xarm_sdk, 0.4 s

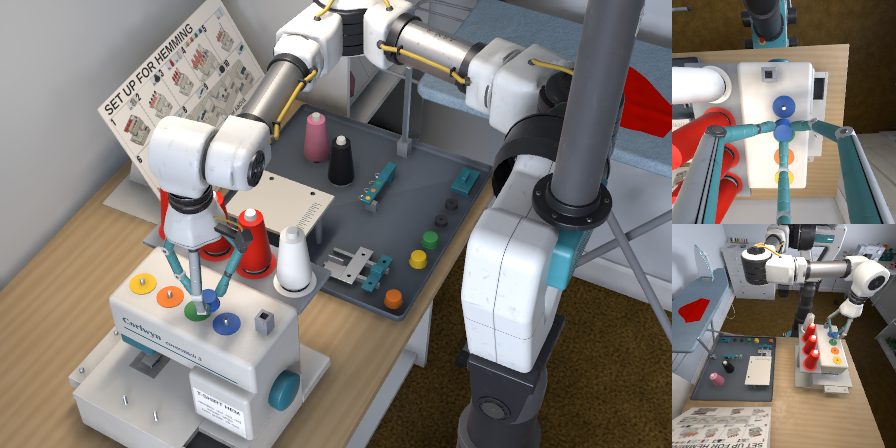R 450 76 1067, 0 0 -100, 55 84 0, 25, tips 0 -21 199, 16 9 199, -16 9 199. Base. Camera -166 853 2243, 32 -61 -72, -89 -46 0
arm.set_servo_cartesian([450.3, 75.9, 1067.2, -179.7, 0.1, 146.8])
arm.set_gripper_position(122)
arm.move_thumb(0.0, -20.6, 198.6)
arm.move_index(16.3, 8.5, 199.2)
arm.move_middle(-15.8, 8.5, 199.1)
base.move(0.0, 0.0, 0.0)

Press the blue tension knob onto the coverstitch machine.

arm.set_servo_cartesian([419.0, 78.8, 1059.8, -180.2, 0.2, 146.8])
arm.set_gripper_position(49)
arm.move_thumb(0.0, -12.6, 196.6)
arm.move_index(9.2, 1.6, 196.9)
arm.move_middle(-9.8, 3.6, 197.0)
base.move(0.0, 0.1, 0.0)
